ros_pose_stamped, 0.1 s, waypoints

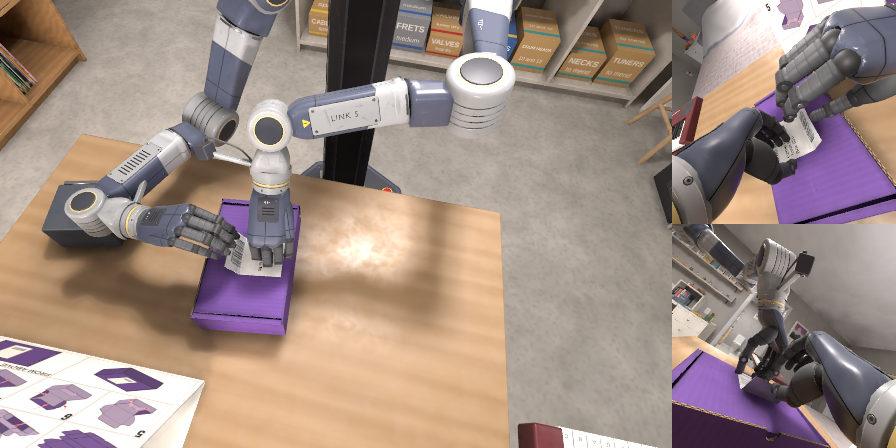R 480 -273 890, 23 82 -53, 14 51 85, 30, tips 15 24 124, 21 69 125, 4 69 126, -13 70 122, -28 72 110. L 465 -212 852, -12 -5 -99, -99 3 12, 28, tips 15 -24 124, 21 -67 125, 4 -67 124, -13 -71 121, -28 -73 110. Base. Camera 786 -120 1475, -50 6 -86, 3 100 5
right_pose: {position: {x: 0.4796, y: -0.2733, z: 0.8902}, orientation: {x: 0.119, y: 0.867, z: 0.479, w: 0.065}}
right_gripper: {position: 0.0299}
right_thumb: {thumb_x: 0.0150, thumb_y: 0.0242, thumb_z: 0.1244}
right_index: {index_x: 0.0212, index_y: 0.0692, index_z: 0.1255}
right_middle: {middle_x: 0.0041, middle_y: 0.0690, middle_z: 0.1255}
right_ring: {ring_x: -0.0128, ring_y: 0.0701, ring_z: 0.1217}
right_little: {little_x: -0.0275, little_y: 0.0719, little_z: 0.1097}
left_pose: {position: {x: 0.4647, y: -0.2117, z: 0.8517}, orientation: {x: 0.697, y: -0.713, z: -0.025, w: 0.063}}
left_gripper: {position: 0.0283}
left_thumb: {thumb_x: 0.0150, thumb_y: -0.0238, thumb_z: 0.1239}
left_index: {index_x: 0.0206, index_y: -0.0668, index_z: 0.1246}
left_middle: {middle_x: 0.0040, middle_y: -0.0674, middle_z: 0.1240}
left_ring: {ring_x: -0.0126, ring_y: -0.0705, ring_z: 0.1215}
left_little: {little_x: -0.0278, little_y: -0.0726, little_z: 0.1095}
base: {forward: 0.0000, left: 0.0000, turn_left: 0.000}

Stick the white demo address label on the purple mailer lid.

right_pose: {position: {x: 0.4805, y: -0.2739, z: 0.8898}, orientation: {x: 0.119, y: 0.870, z: 0.475, w: 0.064}}
right_gripper: {position: 0.0301}
right_thumb: {thumb_x: 0.0152, thumb_y: 0.0240, thumb_z: 0.1245}
right_index: {index_x: 0.0212, index_y: 0.0690, index_z: 0.1248}
right_middle: {middle_x: 0.0042, middle_y: 0.0689, middle_z: 0.1256}
right_ring: {ring_x: -0.0128, ring_y: 0.0697, ring_z: 0.1217}
right_little: {little_x: -0.0275, little_y: 0.0717, little_z: 0.1097}
left_pose: {position: {x: 0.4616, y: -0.2114, z: 0.8426}, orientation: {x: 0.696, y: -0.714, z: -0.033, w: 0.067}}
left_gripper: {position: 0.0356}
left_thumb: {thumb_x: 0.0151, thumb_y: -0.0236, thumb_z: 0.1240}
left_index: {index_x: 0.0218, index_y: -0.0747, index_z: 0.1268}
left_middle: {middle_x: 0.0041, middle_y: -0.0742, middle_z: 0.1272}
left_little: {little_x: -0.0278, little_y: -0.0724, little_z: 0.1095}
base: {forward: 0.0000, left: 0.0001, turn_left: 0.000}
